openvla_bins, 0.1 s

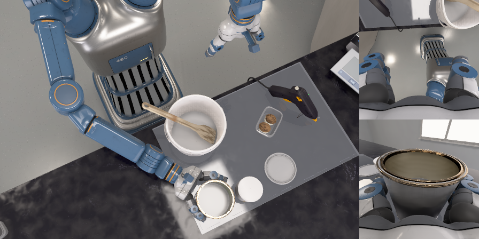R 94 236 985, 85 53 -7, -53 81 -25, 109, tips 0 -65 117, 14 67 118, -16 66 118. L 148 -213 872, 0 28 96, -90 41 -12, 115, tips 0 72 116, 15 -71 117, -15 -71 117. Camera 1098, 0 -28 -96

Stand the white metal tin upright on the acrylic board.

128 128 128 128 128 128 255 128 127 128 128 129 128 128 129 128 128 128 128 128 128 128 255 128 128 128 128 128 128 128 128 128
